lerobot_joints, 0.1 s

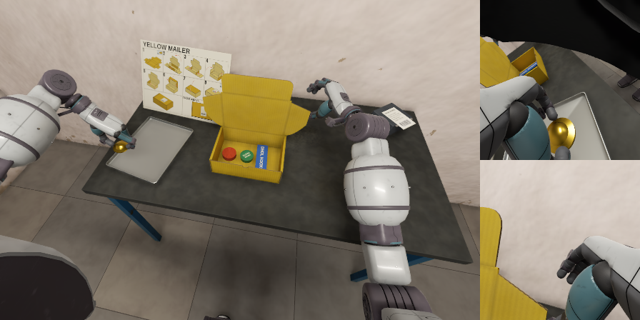R joints 29 14 -9 98 37 -40 6, 806 -114 987, 47 51 -72, 83 1 55, 73, tips 21 11 153, 30 104 155, 6 105 154. L joints 26 56 -8 81 93 -94 -91, 542 544 889, 1 0 -100, 0 100 0, 30, tips 24 -23 136, 24 -92 136, 8 -56 80. Torso joints 549. Base. Head 11 54. Camera 125 14 1518, 57 12 -81, 20 -98 0
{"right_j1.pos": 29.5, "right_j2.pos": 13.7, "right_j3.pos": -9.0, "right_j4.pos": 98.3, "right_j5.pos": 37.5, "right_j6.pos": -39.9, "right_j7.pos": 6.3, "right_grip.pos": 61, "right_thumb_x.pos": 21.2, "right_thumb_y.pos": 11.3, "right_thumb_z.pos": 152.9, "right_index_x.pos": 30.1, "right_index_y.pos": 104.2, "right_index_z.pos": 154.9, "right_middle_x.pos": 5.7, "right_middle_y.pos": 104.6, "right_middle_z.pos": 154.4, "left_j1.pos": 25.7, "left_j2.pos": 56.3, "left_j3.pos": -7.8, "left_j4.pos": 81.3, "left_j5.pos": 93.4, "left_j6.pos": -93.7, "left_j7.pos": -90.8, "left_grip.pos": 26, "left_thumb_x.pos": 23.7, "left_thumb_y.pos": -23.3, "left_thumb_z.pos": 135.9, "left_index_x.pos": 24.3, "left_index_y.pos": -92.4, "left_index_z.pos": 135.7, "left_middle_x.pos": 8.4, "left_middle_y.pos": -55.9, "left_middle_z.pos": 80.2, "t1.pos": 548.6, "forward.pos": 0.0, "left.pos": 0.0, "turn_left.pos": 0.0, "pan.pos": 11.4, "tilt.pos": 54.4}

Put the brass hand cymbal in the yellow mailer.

{"right_j1.pos": 29.5, "right_j2.pos": 13.7, "right_j3.pos": -9.0, "right_j4.pos": 98.2, "right_j5.pos": 37.5, "right_j6.pos": -39.9, "right_j7.pos": 6.3, "right_grip.pos": 61, "right_thumb_x.pos": 21.3, "right_thumb_y.pos": 11.2, "right_thumb_z.pos": 152.9, "right_index_x.pos": 30.0, "right_index_y.pos": 104.2, "right_index_z.pos": 154.9, "right_middle_x.pos": 5.7, "right_middle_y.pos": 104.6, "right_middle_z.pos": 154.3, "left_j1.pos": 28.7, "left_j2.pos": 56.2, "left_j3.pos": -8.3, "left_j4.pos": 84.7, "left_j5.pos": 94.0, "left_j6.pos": -95.6, "left_j7.pos": -85.4, "left_grip.pos": 13, "left_thumb_x.pos": 23.8, "left_thumb_y.pos": -33.3, "left_thumb_z.pos": 132.9, "left_index_x.pos": 25.7, "left_index_y.pos": -83.4, "left_index_z.pos": 132.7, "left_middle_x.pos": 8.4, "left_middle_y.pos": -55.9, "left_middle_z.pos": 79.9, "t1.pos": 548.6, "forward.pos": -0.2, "left.pos": 0.0, "turn_left.pos": 0.0, "pan.pos": 11.4, "tilt.pos": 54.5}
